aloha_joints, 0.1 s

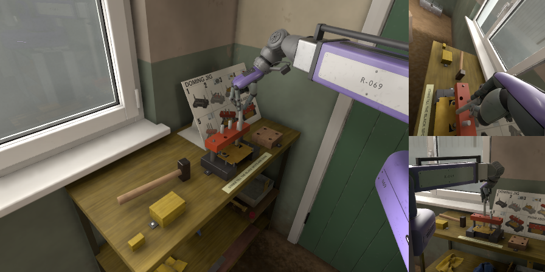R joints 47 91 52 34 -81 -77, 499 -333 1006, -2 -2 -100, 89 45 -3, 5, tips 16 38 121, 23 60 122, 6 58 122, -8 28 65, -17 31 57. Torso joints 703. Base. Camera 398 419 1367, 25 -80 -55, -95 -31 3
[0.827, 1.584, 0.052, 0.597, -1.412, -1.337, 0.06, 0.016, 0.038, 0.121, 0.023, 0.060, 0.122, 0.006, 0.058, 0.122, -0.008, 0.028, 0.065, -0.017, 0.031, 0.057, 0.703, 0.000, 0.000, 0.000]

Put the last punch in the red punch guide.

[0.761, 1.586, 0.075, 0.612, -1.465, -1.399, 0.00, 0.016, 0.049, 0.117, 0.022, 0.056, 0.121, 0.006, 0.052, 0.120, -0.008, 0.028, 0.063, -0.016, 0.031, 0.058, 0.702, 0.000, 0.000, 0.000]
